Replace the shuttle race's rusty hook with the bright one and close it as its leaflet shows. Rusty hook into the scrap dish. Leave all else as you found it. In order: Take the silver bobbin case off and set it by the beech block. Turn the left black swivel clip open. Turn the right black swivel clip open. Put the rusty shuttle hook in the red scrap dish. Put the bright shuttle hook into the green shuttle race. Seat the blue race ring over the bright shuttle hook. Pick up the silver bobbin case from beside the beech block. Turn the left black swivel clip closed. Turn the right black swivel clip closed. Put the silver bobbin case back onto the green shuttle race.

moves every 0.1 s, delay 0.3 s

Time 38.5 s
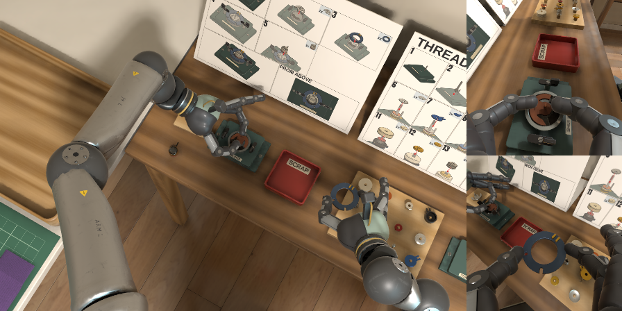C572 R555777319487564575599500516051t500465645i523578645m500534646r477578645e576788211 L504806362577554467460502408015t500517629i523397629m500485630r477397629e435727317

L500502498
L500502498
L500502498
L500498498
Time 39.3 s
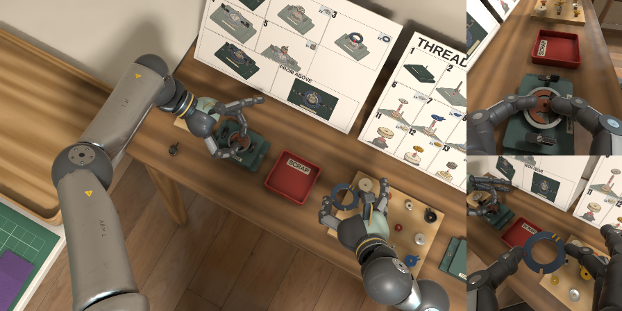C572 R555777319487564576599500516051t500465645i523578645m500534646r477578645e576788211 L503808361577554467460501408015t500517628i523397629m500485630r477397629e436728317

hold
L501498498t500497500m500503500
Lt500495500m500505500
hold
L500498498t500496500m500505500
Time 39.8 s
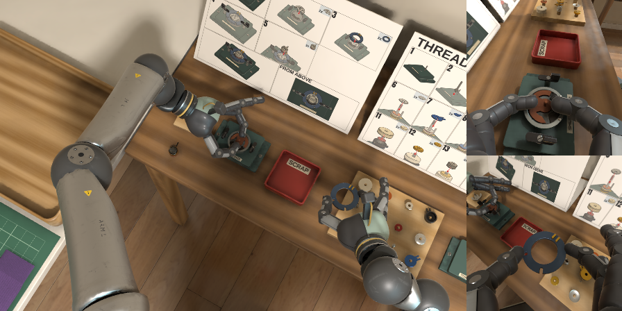C572 R555777319487564575599500516051t500465645i523578645m500534646r477578645e576788211 L503808362577554467460501408015t500517629i523397629m500485630r477397629e436728317

Lt500496500m500505500
Lm500505500
Lt500496500m500505500
Lt500500499m500502499r500501501
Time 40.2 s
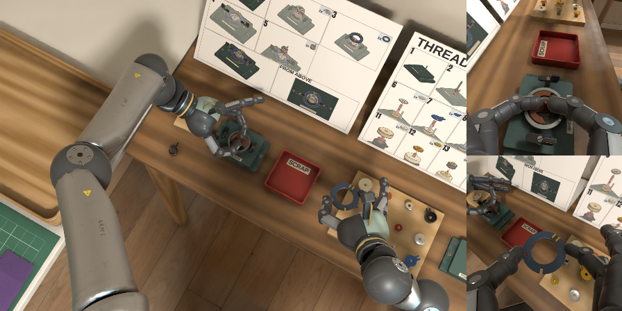C572 R555777319487564575599500516051t500465645i523578645m500534646r477578645e576788211 L503808362577554467460502408004t500512629i523397629m500490631r477397629e436728317

Lt500498498i500504504m500505497r500505504
Li500506505m500505496r500506505
Lt500496498i500506505m500506497r500506505
L501497498i500506505r500506505
L501494498i500506505r500506505
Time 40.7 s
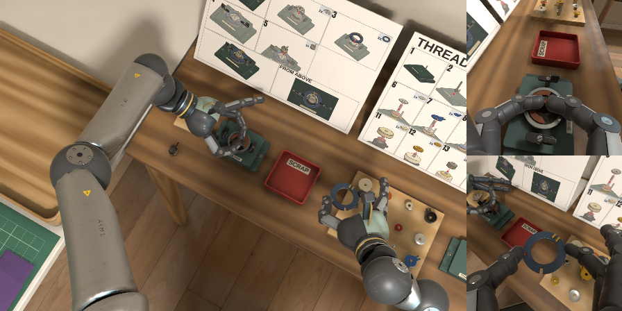C572 R555777319487564575599500516051t500465645i523578645m500534646r477578645e576788211 L503808362577554467460501408001t500511629i523398629m500493631r477399630e436728317

L500485498i500507505r500507505
L502477497501501501500i500504503r500506504
L512474492503501503500
L524477485505500506500i500502501r500504502
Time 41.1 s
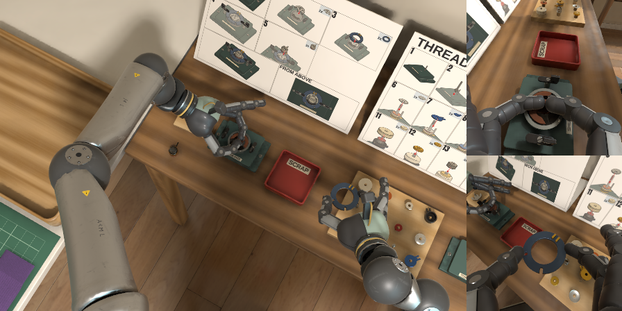C572 R555777319487564575599500516051t500465645i523578645m500534646r477578645e576788211 L504807362577554467460501408000t500511629i523405636m500493631r477406636e435728317

L533486479507500509500i500501500
L539495476508500511500i500501500r500504502
L542500475509499511500i500503502r500504502
L541501476509499510500i500505503e509502504
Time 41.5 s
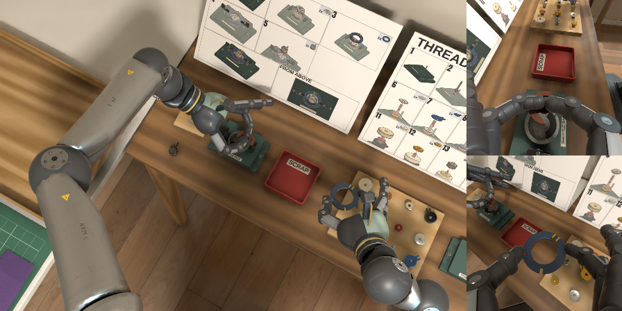C572 R555777319487564575599500516051t500465645i523578645m500534646r477578645e576788211 L509798359574559469459503409000t500511629i523409639m500493631r477412640e427725314

L538505477509499510500e515501507
L532510481507499509500
L519516487504500505500
L506519495i500502501
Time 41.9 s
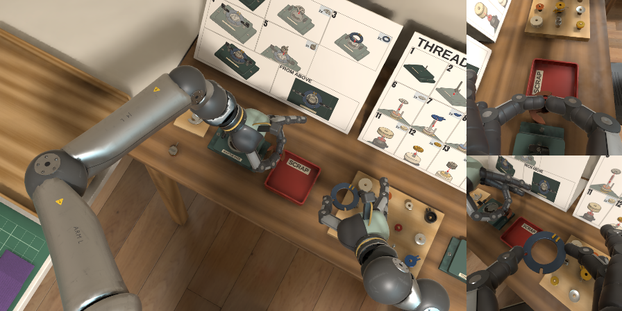C572 R555777319487564575599500516051t500465645i523578645m500534646r477578645e576788211 L526797349563574478459508409000t500511629i523413641m500493631r477417642e427726314

L500511499
L500503499
hold
hold
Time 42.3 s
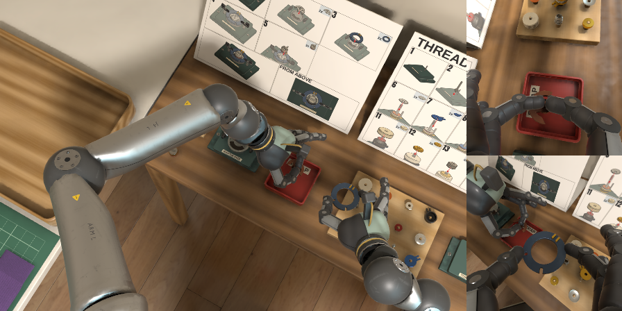C572 R555777319487564575599500516051t500465645i523578645m500534646r477578645e576788211 L535804344557581483459510409000t500511629i523416642m500493631r477417643e433729316

hold
hold
hold
hold
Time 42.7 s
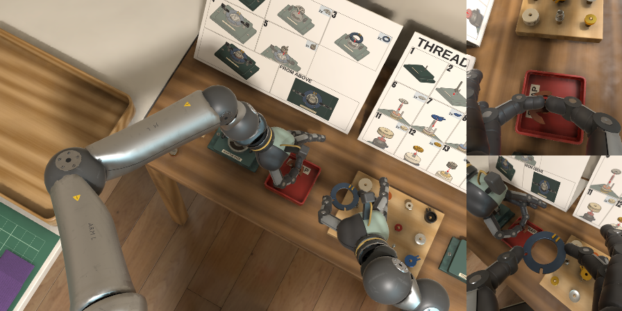C572 R555777319487564575599500516051t500465645i523578645m500534646r477578645e576788211 L535805344557580483459510409000t500511629i523417643m500493631r477417643e433729316

hold
L500507499
L499515499
L499517499
L499515499t500498499i500501500m500504497
L500509498t500499500m500502499
